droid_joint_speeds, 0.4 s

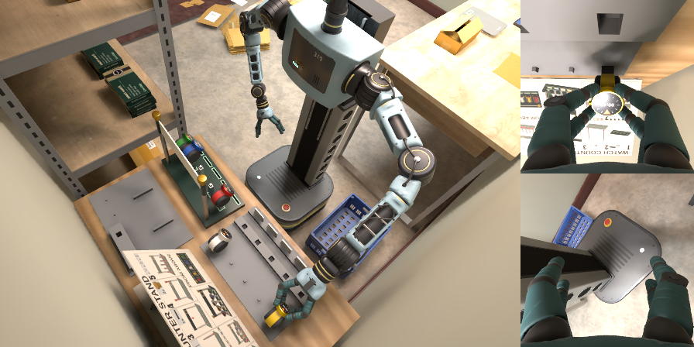R joints -23 53 -62 89 120 -8 8, 63 -167 562, 6 61 -79, 63 -64 -45, 112, tips 19 -66 131, 19 66 131, -19 66 131, -19 -66 131. L joints 94 71 -121 71 108 -11 -98, 636 533 922, 81 1 -59, -2 100 0, 18, tips 19 16 129, 19 -17 130, -19 -23 131, -19 23 131. Torso joints 694. Base. Camera 860 562 1880, -39 -36 -85, -78 62 9

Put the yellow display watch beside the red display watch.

[0.00, 0.00, 0.00, 0.00, 0.00, 0.00, 0.00, 0.00, 0.000, 0.000, 0.000, 0.000, 0.000, 0.000, 0.000, 0.000, 0.000, 0.000, 0.000, 0.000, 0.10, 0.03, -0.04, 0.05, -0.11, -0.06, 0.11, 0.98, 0.000, 0.000, 0.000, 0.000, 0.000, 0.000, 0.000, 0.000, 0.000, 0.000, 0.000, 0.000, 0.000, 0.000, 0.000, 0.000]
